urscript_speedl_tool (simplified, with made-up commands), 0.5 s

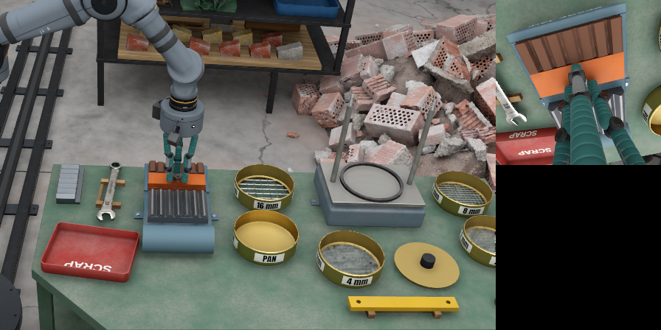R -55 1025 1393, -1 100 0, 82 1 57, 26. Camera 1842, 7 57 82, 99 -12 0

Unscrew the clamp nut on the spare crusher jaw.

speedl(in_tool([0.000, 0.000, 0.000, 0.00, 0.01, 2.18]), a=5)
rq_move(203)
